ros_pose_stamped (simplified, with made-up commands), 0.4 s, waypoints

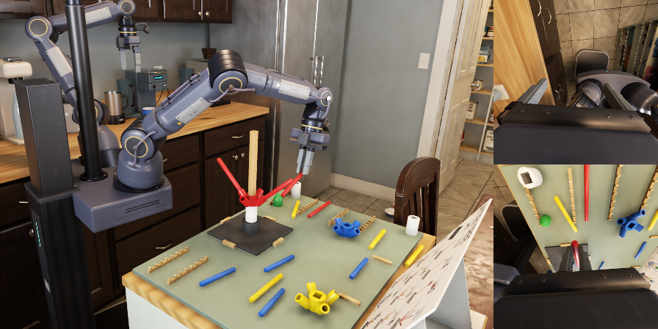R 419 -521 162, -27 -4 -96, 18 -98 0, 10. L 251 250 407, 0 0 -100, 0 -100 0, 110. Base. Camera -474 -1255 580, 63 70 -33, 75 -66 2
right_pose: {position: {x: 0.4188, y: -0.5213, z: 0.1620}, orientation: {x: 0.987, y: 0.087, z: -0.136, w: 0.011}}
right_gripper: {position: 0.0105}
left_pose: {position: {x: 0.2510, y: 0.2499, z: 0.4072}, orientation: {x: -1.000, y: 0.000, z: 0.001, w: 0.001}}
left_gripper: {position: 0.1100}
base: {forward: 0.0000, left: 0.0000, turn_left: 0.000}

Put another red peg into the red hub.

right_pose: {position: {x: 0.3643, y: -0.4990, z: 0.2313}, orientation: {x: 0.993, y: 0.089, z: 0.078, w: -0.010}}
right_gripper: {position: 0.0000}
left_pose: {position: {x: 0.2500, y: 0.2505, z: 0.4073}, orientation: {x: -1.000, y: 0.000, z: 0.000, w: 0.000}}
base: {forward: -0.0001, left: -0.0001, turn_left: 0.000}
